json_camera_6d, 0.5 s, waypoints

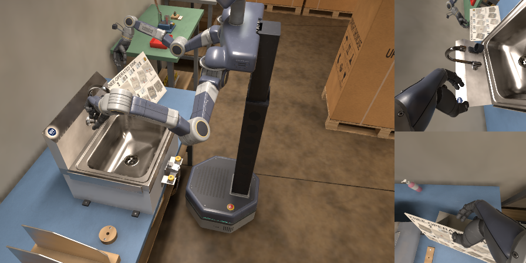R -437 -392 1701, 16 99 -1, -81 13 57, 35, tips 15 22 124, 24 71 125, 6 72 125, -10 40 66, -21 39 60. L -370 -37 1062, -58 64 50, 27 74 -62, 37, tips 15 -21 124, 24 -73 125, 6 -73 125, -10 -41 66, -22 -39 60. Base. Camera 1927, 2 -72 -69
{"right": {"position": [-0.437, -0.392, 1.701], "rotation": [-0.566, 0.085, -0.820, -0.809, 0.133, 0.572], "gripper": 0.035, "thumb": [0.015, 0.022, 0.124], "index": [0.024, 0.071, 0.125], "middle": [0.006, 0.072, 0.125], "ring": [-0.010, 0.040, 0.066], "little": [-0.021, 0.039, 0.060]}, "left": {"position": [-0.370, -0.037, 1.062], "rotation": [0.767, 0.228, 0.600, 0.268, 0.737, -0.621], "gripper": 0.037, "thumb": [0.015, -0.021, 0.124], "index": [0.024, -0.073, 0.125], "middle": [0.006, -0.073, 0.125], "ring": [-0.010, -0.041, 0.066], "little": [-0.022, -0.039, 0.060]}, "base": [0.000, 0.000, 0.000]}

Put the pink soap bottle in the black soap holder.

{"right": {"position": [-0.419, -0.364, 1.719], "rotation": [-0.562, 0.090, -0.823, -0.811, 0.138, 0.569], "gripper": 0.035, "thumb": [0.015, 0.022, 0.125], "index": [0.023, 0.072, 0.126], "middle": [0.006, 0.072, 0.126], "ring": [-0.010, 0.040, 0.066], "little": [-0.021, 0.039, 0.060]}, "left": {"position": [-0.370, -0.037, 1.062], "rotation": [0.767, 0.228, 0.600, 0.268, 0.736, -0.621], "gripper": 0.037, "thumb": [0.015, -0.020, 0.124], "index": [0.025, -0.073, 0.125], "middle": [0.006, -0.073, 0.125], "ring": [-0.010, -0.041, 0.066], "little": [-0.021, -0.039, 0.060]}, "base": [0.000, 0.000, 0.000]}
